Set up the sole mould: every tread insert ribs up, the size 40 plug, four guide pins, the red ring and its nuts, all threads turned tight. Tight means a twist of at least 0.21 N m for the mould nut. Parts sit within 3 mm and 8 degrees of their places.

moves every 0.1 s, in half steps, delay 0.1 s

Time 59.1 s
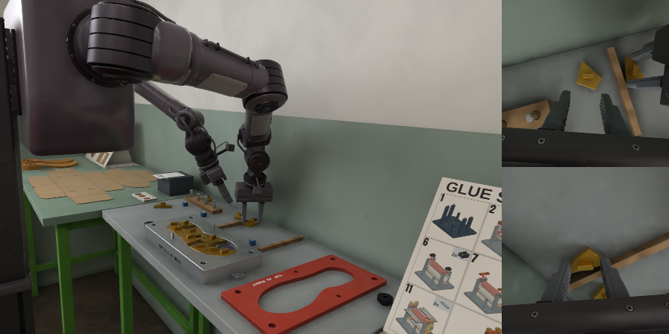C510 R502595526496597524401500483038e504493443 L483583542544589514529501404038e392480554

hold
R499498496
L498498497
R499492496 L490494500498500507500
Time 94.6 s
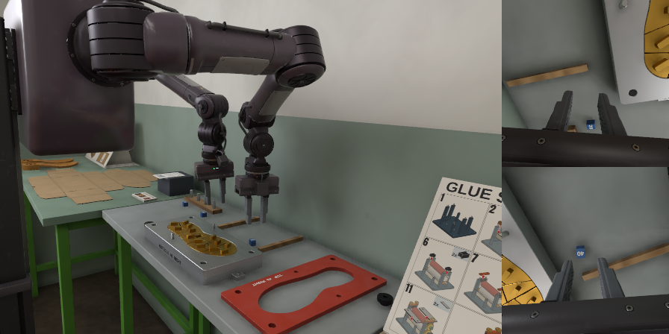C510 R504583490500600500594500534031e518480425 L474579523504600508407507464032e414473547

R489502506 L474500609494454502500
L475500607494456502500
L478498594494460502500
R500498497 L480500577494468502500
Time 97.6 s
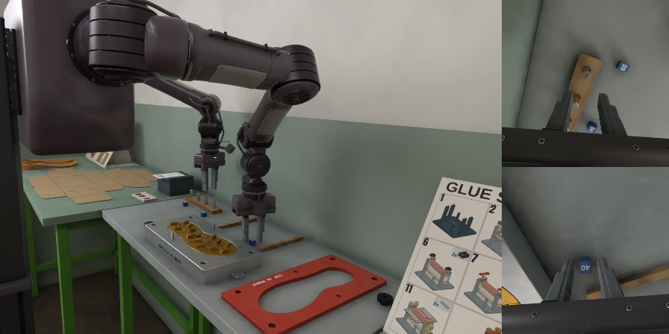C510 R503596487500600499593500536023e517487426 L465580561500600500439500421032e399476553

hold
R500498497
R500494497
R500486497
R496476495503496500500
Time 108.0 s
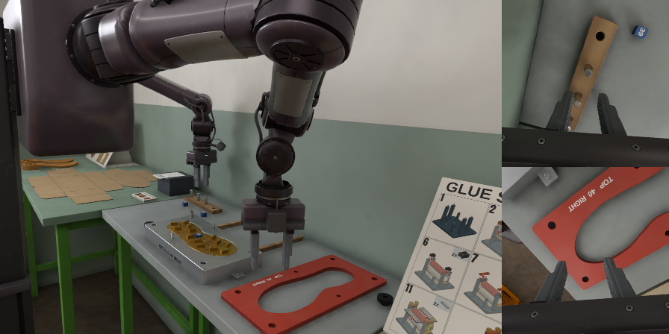C510 R510578412500600500599500513048e511478345 L457580573500600500438500421032e393476554

L516522482
L518530481
L516534482502498499500
L510534487
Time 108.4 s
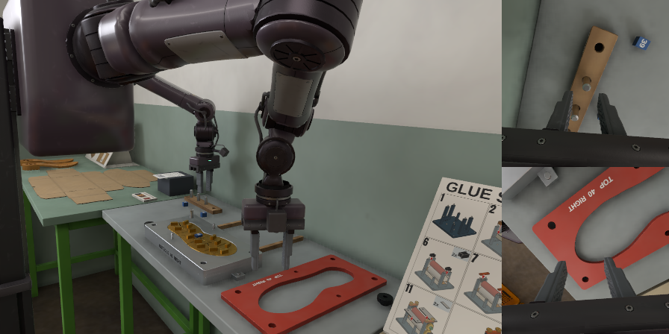C510 R510578412500600500599500513048e511478345 L460585570500600500439500421032e397478553

L502530493
L499522498
L497516500500500500468
hold
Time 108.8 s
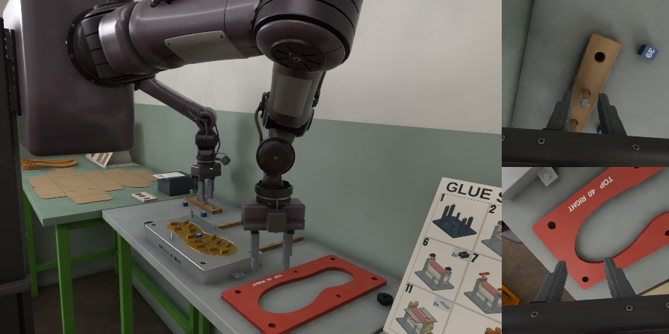C510 R510578412500600500599500513048e511478345 L461591569500600500439500421032e399482553

L499500498
hold
hold
hold
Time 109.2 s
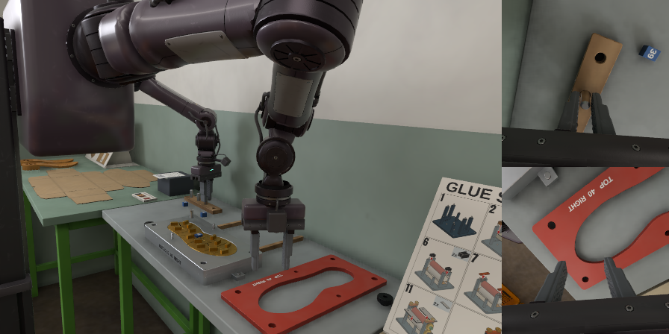C510 R510578412500600500599500513048e511478345 L461592569500600500439500421011e400482552

hold
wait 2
L497486500
L498474497
L493468488
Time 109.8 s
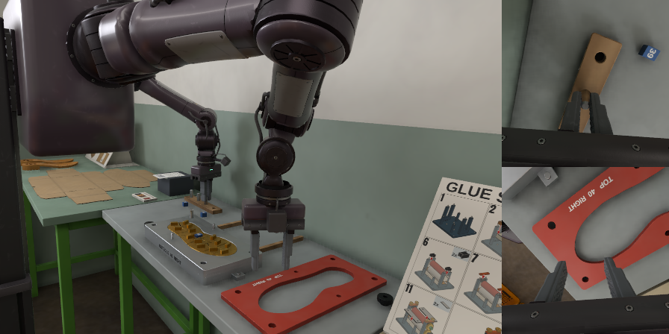C510 R510578412500600500599500513048e511478345 L461591569500600500439500421011e399482553

L487468474
L480472452
L470476430e474480503
L461480409e467488503
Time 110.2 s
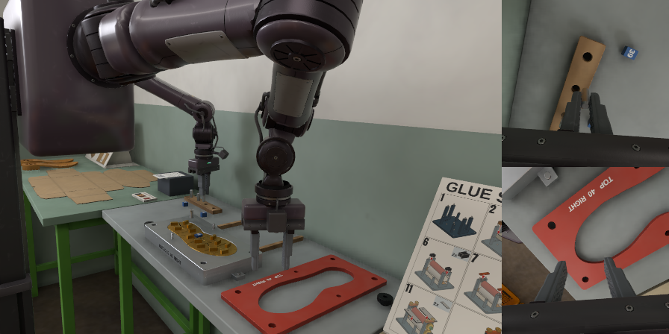C510 R510578412500600500599500513048e511478345 L459585563500600500439501421011e394479554

L457484394e468498502
L455488388e476500501
L455488388
L455492388
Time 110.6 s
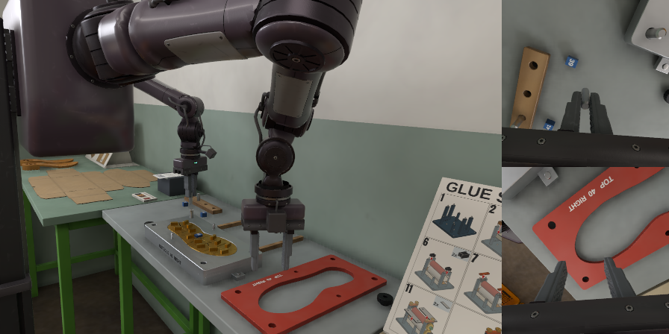C510 R510578412500600500599500513048e511478345 L450581541500600501439501421011e386476554

L453496389
L455496388
L456496389e537508499
L460498404e546504497
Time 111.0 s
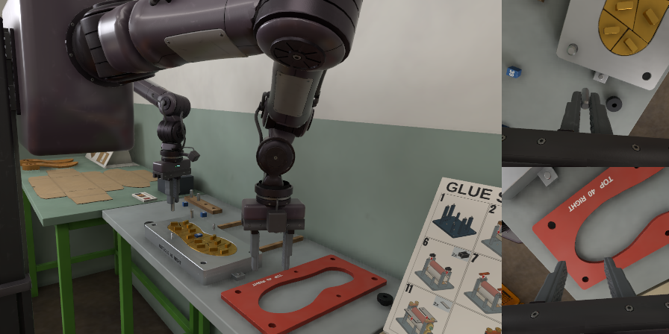C510 R510578412500600500599500513048e511478345 L440580516500600501439501421011e386478554

L466498422
L477500445
R497498500 L484500467
L490500485
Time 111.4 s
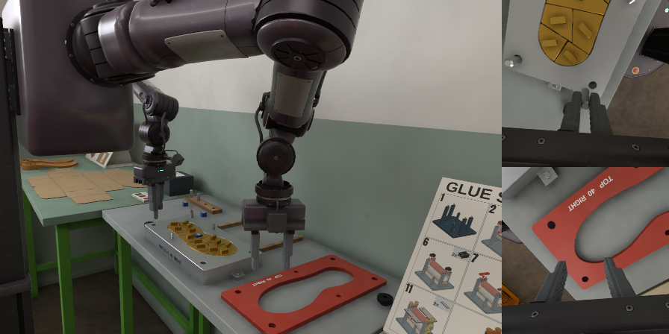C510 R510578412500600500599500513048e511478345 L433579499500600501439501421011e395480553

hold
hold
hold
hold
L500506500
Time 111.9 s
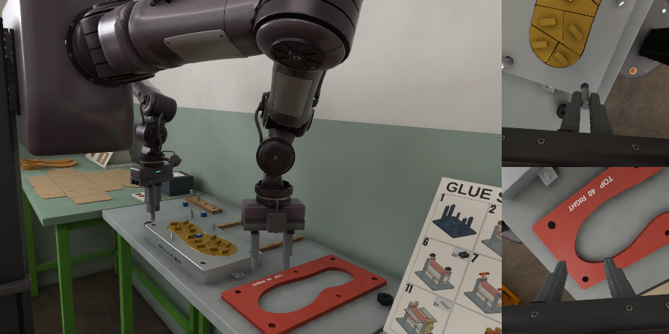C510 R510578412500600500599500513048e511478345 L432580497500600500439500421011e397480553

L500514500
L498520501
L498524501
L498524501
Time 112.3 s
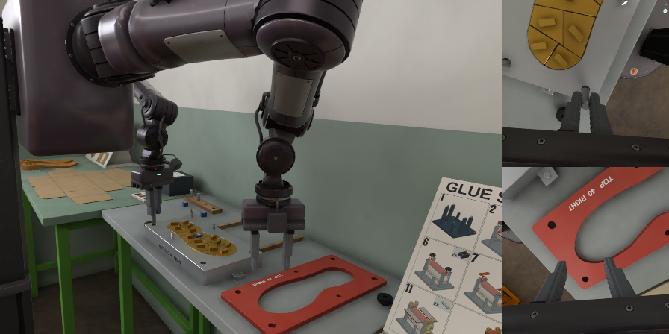C510 R510578412500600500599500513048e511478345 L433582497500600500439500421011e397482553

L498522501
L498516501
L498510501500500500513
hold
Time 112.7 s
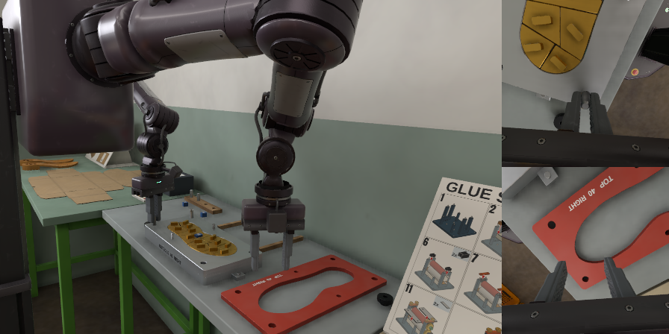C510 R510578412500600500599500513048e511478345 L433587497500600500439500421011e398485553

L498504501
hold
hold
hold
